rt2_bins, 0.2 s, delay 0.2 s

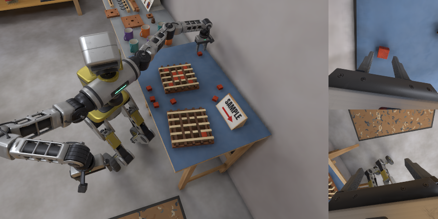R 314 -345 192, 0 0 -100, -50 -86 0, 110. L 136 771 49, 0 0 -100, -52 -85 0, 50. Base. Camera 649 -352 983, -33 45 -83, 78 63 3

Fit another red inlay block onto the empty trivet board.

0 128 128 128 128 128 128 0 128 128 125 128 128 128 139 128 128 128
